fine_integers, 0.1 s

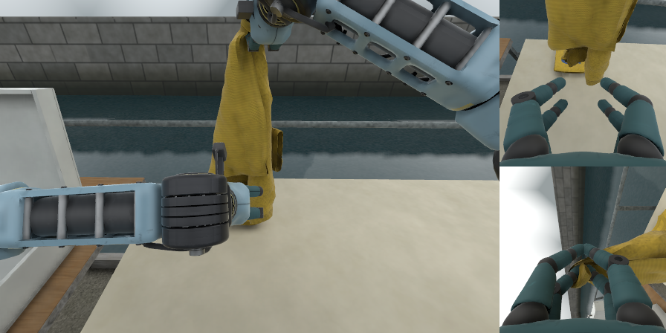R 659 -18 599, 95 15 -26, -26 -4 -97, 0, tips 19 -3 131, 19 6 133, -19 8 134, -19 -6 132. L 499 32 316, 78 -11 -61, -7 -99 8, 47, tips 19 32 131, 19 -32 131, -19 -31 131, -19 32 131. Base. Head 0 32. Camera 144 1 615, 85 0 -53, 0 -100 0
65906,-1820,59921,-14812,12710,-9703,0,1905,-340,13070,1857,582,13264,-1857,751,13357,-1857,-581,13207,49871,3185,31566,27331,-482,13275,4741,1898,3203,13091,1857,-3158,13084,-1857,-3145,13065,-1857,3179,13068,0,0,0,-8,5500

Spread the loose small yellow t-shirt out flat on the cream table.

65926,-2457,59961,-14336,13495,-10297,13,1888,1832,11666,1857,-2992,10671,-1857,-3071,10702,-1857,2985,10689,50105,1770,32014,27662,463,13603,3558,1898,2416,12985,1857,-2104,12927,-1857,-2095,12908,-1857,2130,12910,-4,4,0,-2,5508
